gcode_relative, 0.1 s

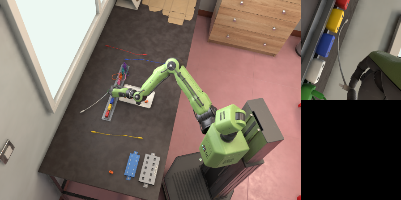R 527 -591 101, 19 -93 -31, 98 20 1, 0, tips 17 39 106, 20 56 108, 6 45 63, -10 43 55. Base. Camera 675 492 1669, -19 -50 -84, -97 24 7

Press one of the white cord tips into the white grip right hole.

G91 G1 X-0.4 Y0.3 Z-6.9 A0.1 B0.0 C-0.3 S0.4
M100 (thumb) 1.2 0.8 -0.5
